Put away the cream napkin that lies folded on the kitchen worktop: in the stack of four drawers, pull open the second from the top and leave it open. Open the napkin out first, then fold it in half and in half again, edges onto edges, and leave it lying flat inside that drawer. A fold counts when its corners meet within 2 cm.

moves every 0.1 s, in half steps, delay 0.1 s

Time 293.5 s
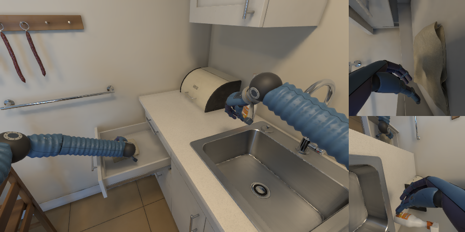C530 R570590404540585535433500574018t515525644i523558642m506558642r489558638e613570260 L402691468428566521494524403047t515489644i523427642m506427642r489426638e352600368

L499490484511476477500e499510498
L497490484511476475500e500508500
L497490486511478475500
L497494484511478477500
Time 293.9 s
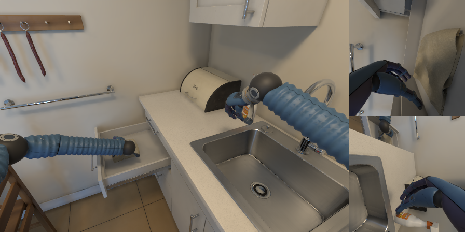C530 R570590404540585535433500574018t515525644i523558642m506558642r489558638e613570260 L403691464437576515516532406064t515498643i523419642m506419642r489418638e349601367

L499496484512478479500
L499504485509482482500
L497512491506488487500
L498516494504494492500
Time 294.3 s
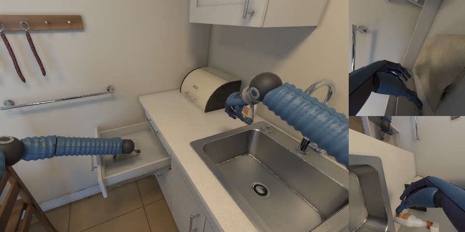C530 R570590404540585535433500574018t515525644i523558642m506558642r489558638e613570260 L403692461448584513535534413065t515499643i523419642m506419642r489418638e346603366

L499518496
L501516497
L502512499
L500508500
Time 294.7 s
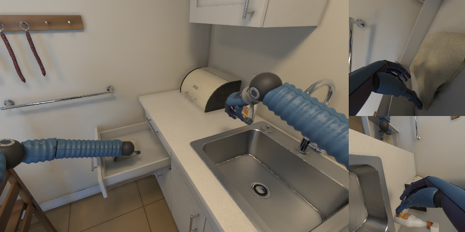C530 R570590404540585535433500574018t515525644i523558642m506558642r489558638e613570260 L403696461450586513538535414065t515499643i523419642m506419642r489418638e346606366

L499506498
L499506498e516504505
Le516504505
hold
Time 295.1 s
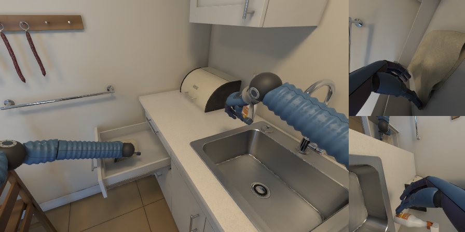C530 R570590404540585535433500574018t515525644i523558642m506558642r489558638e613570260 L403698461450586513538535414065t515499643i523419642m506419642r489418638e347607366

hold
hold
L499498498
L498500501
L498500501
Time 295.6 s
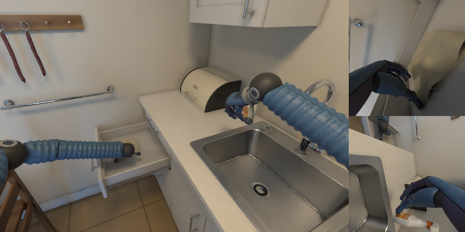C530 R570590404540585535433500574018t515525644i523558642m506558642r489558638e613570260 L403699461450586513538534414065t514499643i523419642m506419642r489418638e347607366

L500502500
L499502498t501500500
hold
Lt502500500
L499502498
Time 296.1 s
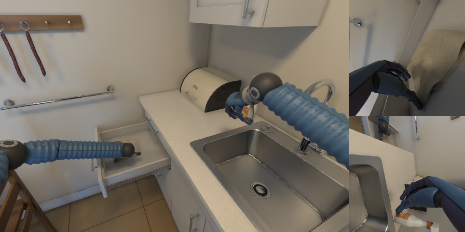C530 R570590404540585535433500574018t515525644i523558642m506558642r489558638e613570260 L403699461451586512538534414064t514499643i523419642m506419642r489418638e347607366

L497502499t503500500
L497502503
L496502506
L496502506t503500500
L496502506
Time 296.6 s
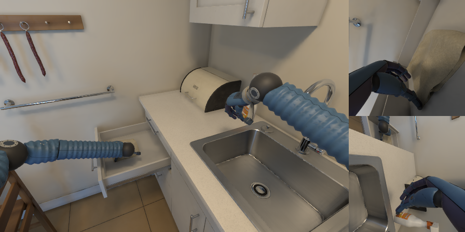C530 R570590404540585535433500574018t515525644i523558642m506558642r489558638e613570260 L402699462451586512538534414064t514498643i523419642m506419642r489418638e348608366

L496502506t504500500
L496502506
L496502506t504501500
L496502506
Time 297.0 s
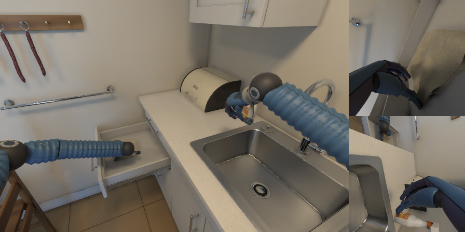C530 R570590404540585535433500574018t515525644i523558642m506558642r489558638e613570260 L402699464451586512538534414064t515498643i523419642m506419642r489418638e348608366

L496502506
L496502506
L496502506
L495502504
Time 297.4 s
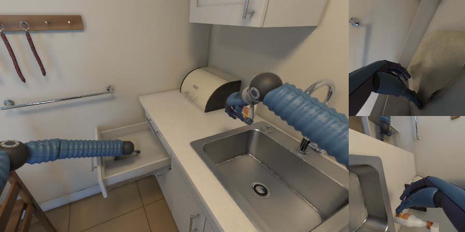C530 R570590404540585535433500574018t515525644i523558642m506558642r489558638e613570260 L401699465451586512538534414065t515499643i523419642m506419642r489418638e348608366

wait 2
Lt502500500
hold
L499498498
L501494496
L502488499
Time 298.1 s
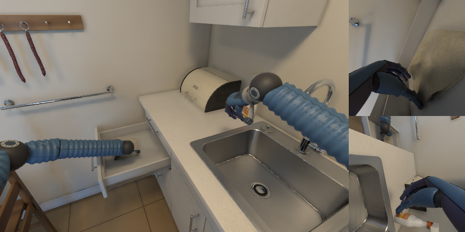C530 R570590404540585535433500574018t515525644i523558642m506558642r489558638e613570260 L401699466451586512538534414065t516499643i523419642m506419642r489418638e348608366

L502484506501500502500t501500500
L504488511t499500500
L505496513t498500500
L502502512t498500500
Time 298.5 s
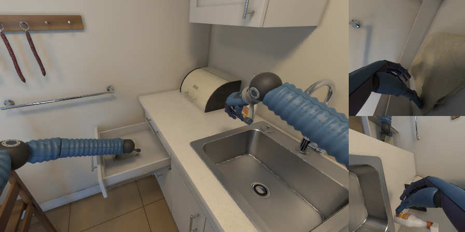C530 R570589404540585535433500574018t515525644i523558642m506558642r489558638e613570260 L402697468450586512538534414064t517499643i523419642m506419642r489418638e349607367

L500504506
L500504500
hold
hold
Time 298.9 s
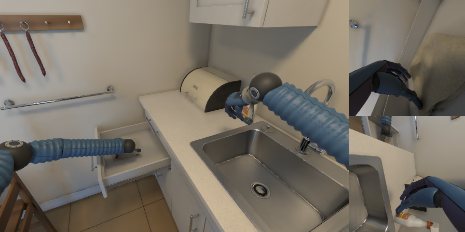C530 R570590404540585535433500574018t515525644i523558642m506558642r489558638e613570260 L402699469450586512538535414064t515499643i523419642m506419642r489418638e351609367

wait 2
L499500498
hold
L501502497
L499502498
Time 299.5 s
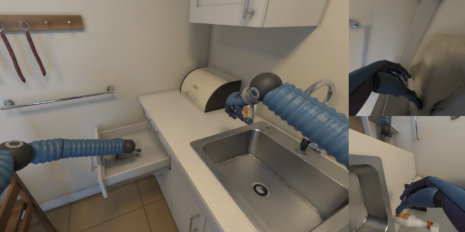C530 R570590404540585535433500574018t515525644i523558642m506558642r489558638e613570260 L402699469450586512538534414064t515498643i523419642m506419642r489418638e351609367

L499502498
hold
Lt501502499
hold
Lt502502499
hold
Lt502503499
L497500499t503504499
hold
Lt503504499
Lt503504499
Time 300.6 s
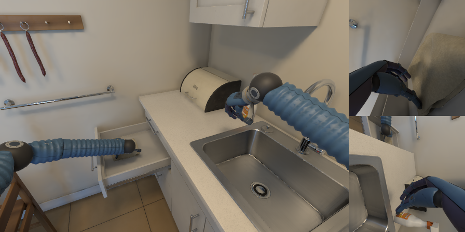C530 R570590404540585535433500574018t515525644i523558642m506558642r489558638e613570260 L402699469450586512538534414064t514498643i523419642m506419642r489418638e351609367

hold
L497496499t503504499
L497490497t503505499
L498486501
L498484507
L498488511502498499500t499500500
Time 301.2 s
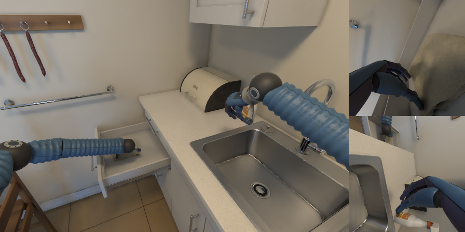C530 R570590404540585535433500574018t515525644i523558642m506558642r489558638e613570260 L402698469450586512538534414067t517501643i523419642m506419642r489418638e351609367

L498496511t498498500
L499502509t498497500
L499504503
L500502500
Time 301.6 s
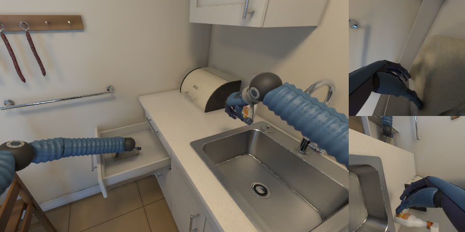C530 R570590404540585535433500574018t515525644i523558642m506558642r489558638e613570260 L401698472450586512539535414064t516498643i523419642m506419642r489418638e352609367

hold
L499496498
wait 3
L499498498
L499500498
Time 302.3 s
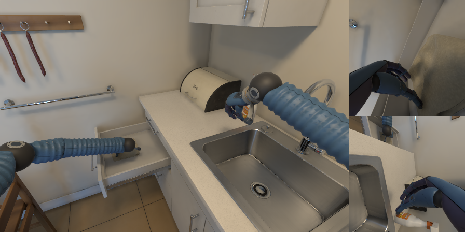C530 R570590404540585535433500574018t515525644i523558642m506558642r489558638e613570260 L401698472450586512539535414063t515497643i523419642m506419642r489418638e352610367

L499502498
L499502498
L499502498t500502499
hold
Lt500503499
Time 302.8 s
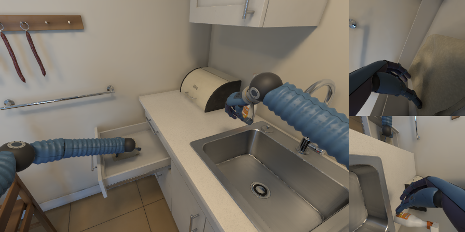C530 R570590404540585535433500574018t515525644i523558642m506558642r489558638e613570260 L401699472450586512539534414062t514496643i523419642m506419642r489418638e353610367

Lt501504499
Lt501505499
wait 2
Lt502504499
hold
Lt502504499
hold
Lt502505499
L497498497t503505499
L497492497501502502500
L498488501
L496486508
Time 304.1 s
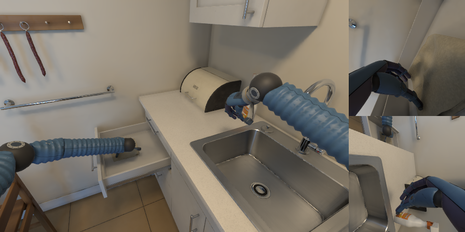C530 R570590404540585535433500574018t515525644i523558642m506558642r489558638e613570260 L401698472450586512538534414066t516500643i523419642m506419642r489418638e352610367

L496488514t499499500
L495494516t498497500
L496502512
L498504505
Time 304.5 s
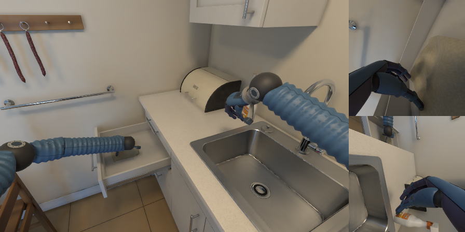C530 R570590404540585535433500574018t515525644i523558642m506558642r489558638e613570260 L400697475450585512538535414066t516500643i523419642m506419642r489418638e353610367

L498502501
hold
Lt500501500
hold
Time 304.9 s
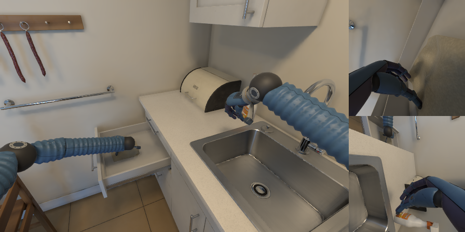C530 R570590404540585535433500574018t515525644i523558642m506558642r489558638e613570260 L400698476450585513538535414064t515498643i523419642m506419642r489418638e354610367

hold
L499498498
L499500498
L501502497
L501502497
L499504498
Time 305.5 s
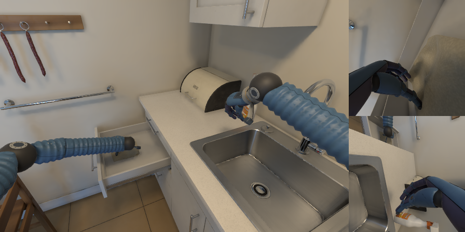C530 R570590404540585535433500574018t515525644i523558642m506558642r489558638e613570260 L400699476450585513538535414064t515498643i523419642m506419642r489418638e354611367

hold
L499502496
Lt501502499
hold
Lt502503499
hold
L497500499
Lt502504499
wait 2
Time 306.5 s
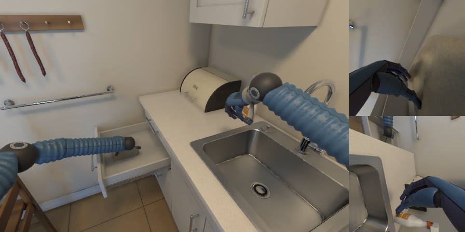C530 R570590404540585535433500574018t515525644i523558642m506558642r489558638e613570260 L400699476450586512538534414064t514498643i523419642m506419642r489418638e354611367

L500488494502502499500t502504499
L501476491501502496500t502505499i500498500m500498500r500498500
L500474487496502489500t501509498i500495500m500495500r500495500
L499482485489502480500t499506499i500494500m500494500r500494500
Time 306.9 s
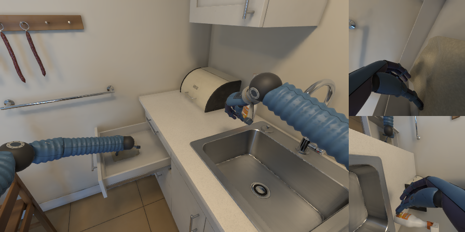C530 R570590405540585535433500574018t515525644i523558642m506558642r489558638e613570260 L400697475452587512538533414068t516501643i523418642m506418642r489417638e352610367

L496494482485504474500t499503499
L495500480483504470500t499500500
L494502483483504470500t499499500e464500487
L497500484486504473500
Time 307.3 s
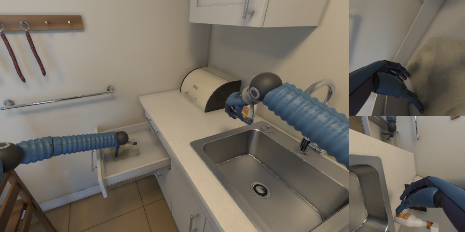C530 R570590404540585535433500574018t515525644i523558642m506558642r489558638e613570260 L401697471469595504540516410077t515505642i523413642m506413642r489412638e343609364

L498498488490502478500
L499498492493502486500
hold
L501496496
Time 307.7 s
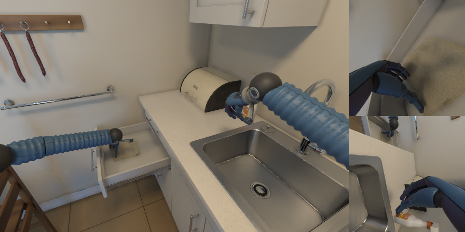C530 R570589404540585535433500574018t515525644i523558642m506558642r489558638e613570260 L401697469483598497540504408077t515505642i523413642m506413642r489412638e336608362

hold
hold
L501502496
L501508491498498501500
L503510490
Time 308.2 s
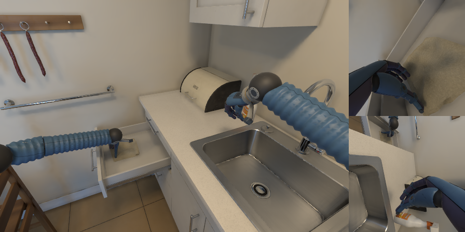C530 R570590404540585535433500574018t515525644i523558642m506558642r489558638e613570260 L401698468483598497540504408077t515504642i523413642m506413642r489412638e336609362

L504508492
L501506496
L501504497
hold
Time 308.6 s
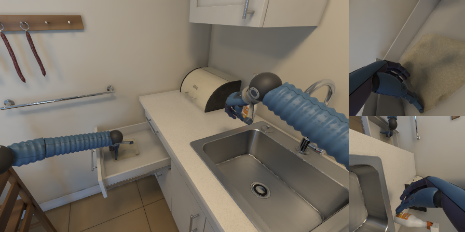C530 R570590404540585535433500574018t515525644i523558642m506558642r489558638e613570260 L401701467483598496541504409077t515504642i523413642m506413642r489412638e336610362

hold
L499496498
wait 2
L499498498
L499500498
L501502497
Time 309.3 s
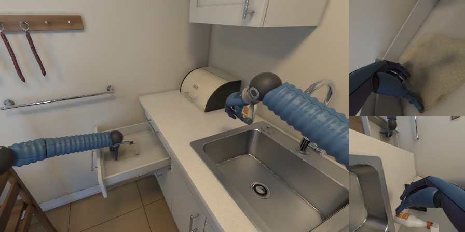C530 R570590404540585535433500574018t515525644i523558642m506558642r489558638e613570260 L401701467483598496541504409077t515504642i523413642m506413642r489412638e337610362

L501504497
L499504498
L499504498
Lt501500500
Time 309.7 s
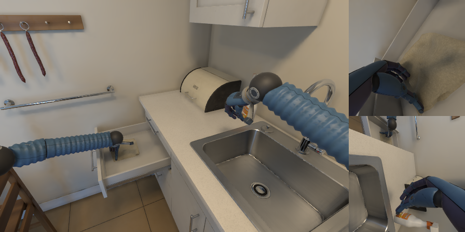C530 R570590404540585535433500574018t515525644i523558642m506558642r489558638e613570260 L401702467483598496541503409077t514505642i523413642m506413642r489412638e337611362

hold
hold
Lt502500500
Li501499501
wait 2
Lt501498501i500501500r500503500
Lt501493502i500504500m500502500r500506500
Lt501488503i500507499m500504500
L499502496t501486503i500508499
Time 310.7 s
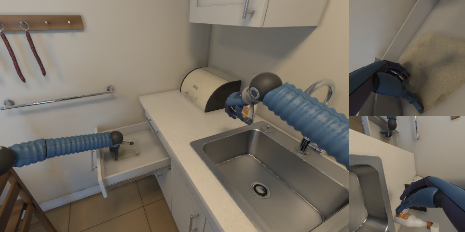C530 R570590404540585535433500574018t515525644i523558642m506558642r489558638e613570260 L401702467483598496541504409076t514505642i522414642m506413642r489415638e337611362

Lt501486503i500507499m500504499r500503500
Li500505500m500504500r500505500
Lm500505500r500506500
Lt502495501r500505500
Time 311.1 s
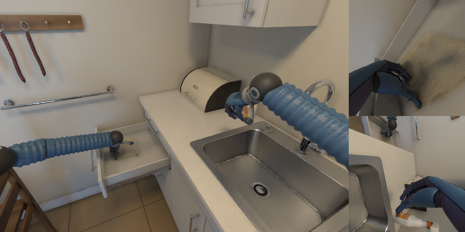C530 R570590404540585535433500574018t515525644i523558642m506558642r489558638e613570260 L402702467483598496540503409060t513495644i522423641m506418641r489420638e337611362

Lt502497500
L497502499t502499500i500498500m500499500r500499500
Lt502500500m500500501r500497500
Lt501501500i500498501
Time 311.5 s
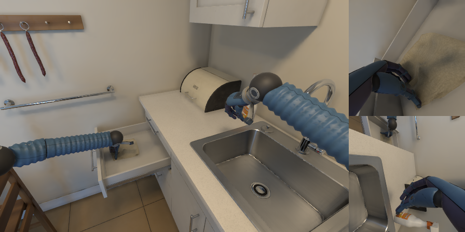C530 R570590404540585535433500574018t515525644i523558642m506558642r489558638e613570260 L401702467483598495541503409058t514495643i523423641m506421642r489424638e337611362

L499502498t501499500m500499500r500500499
L499504498500500500500t501494501i500502500m500501499r500504500
Lt502489502i500505499m500503499
Lt502485502i500507499m500504499
L499502496i500507499m500504500r500502500
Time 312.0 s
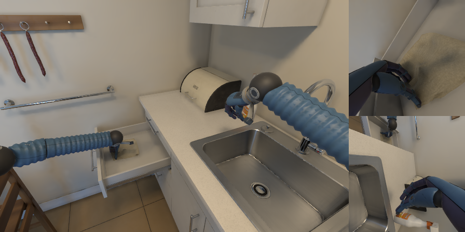C530 R570589404540585535433500574018t515525644i523558642m506558642r489558638e613570260 L401702467483598495541502409055t513493644i522424642m506422642r489425638e337611362

Lt502491501i500504500m500503500r500504500
L497504499m500503501r500505500
Lt501497500m500503500r500505500
Lt501498500r500504500
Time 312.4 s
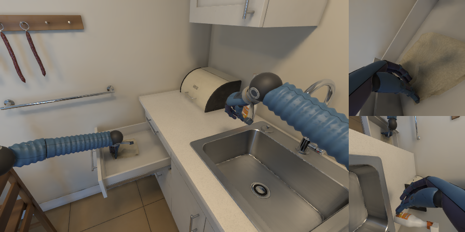C530 R570590404540585535433500574018t515525644i523558642m506558642r489558638e613570260 L401702467483598495541502409042t514485644i522431641m506427642r489430638e337611362

Lr500503500
Li500500501
Lt501499501
Lt502495501i500502500m500502500r500501500
L497506499t502490501i500505499m500503500
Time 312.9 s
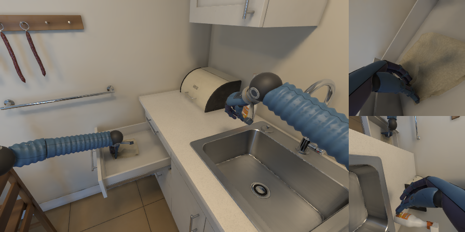C530 R570590404540585535433500574018t515525644i523558642m506558642r489558638e613570260 L401702467483598495541502409041t513486644i522431642m506429641r489434638e337611362

L496506501t502486501i500506499m500504500
Lt502486501i500505499r500501500
L496506501t502487500i500505499m500504499r500503500
L496506501t502488500i500505499m500505499r500504500
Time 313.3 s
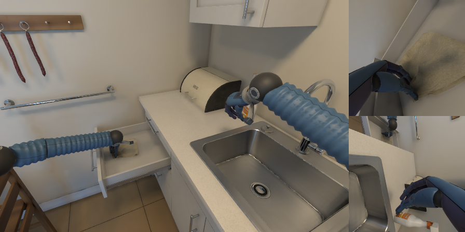C530 R570590404540585535433500574018t515525644i523558642m506558642r489558638e613570260 L401702468483598495541502409027t513477645i522437641m506433641r489435638e338611362

L494506502t502489500i500505499m500505499r500504500
L494504502503500501500i500505500m500505500r500505500
L495504504t502492500i500504500m500504500r500505500
Lt502496500i500503501m500503501r500505500
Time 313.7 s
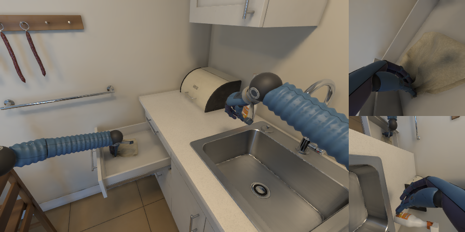C530 R570590404540585535433500574018t515525644i523558642m506558642r489558638e613570260 L401702469483598496541503409015t513471644i523442640m506440640r489441638e338611362

L496504501t502497500r500504500
Lt502499500m500501501r500503500
Lm500501500r500503500
Lt502499500m500501500
Li500500501
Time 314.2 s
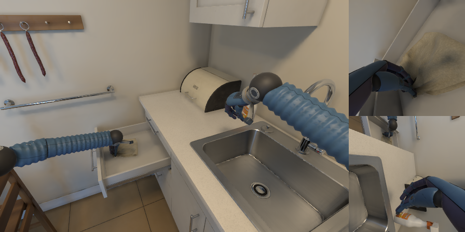C530 R570590404540585535433500574018t515525644i523558642m506558642r489558638e613570260 L401702469483598496541503409013t513471644i523444641m506442641r489447638e338611362

Lt501499500
hold
Lr500501500
hold
L499504496503500501500t501500500i500499500r500499500
L499502496505500502500t501503501i500497501m500498501r500495500
L500502494508500504500t501506501i500495501m500497501r500492500
L501502491508500504500t501502500i501498500m500500501r500495500
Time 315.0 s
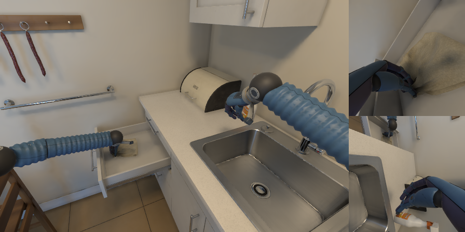C530 R570590404540585535433500574018t515525644i523558642m506558642r489558638e613570260 L401702469482598498540505409014t513472644i522444642m506442642r489446638e338611362

L502502487508500504500t502506500i501497500m500499500r500496500
L502502487508500504500t502505500i500499500
L502502489508500504500t502509500i500497500m500496500r500496500
L503502490508500504500t502508500m500498500
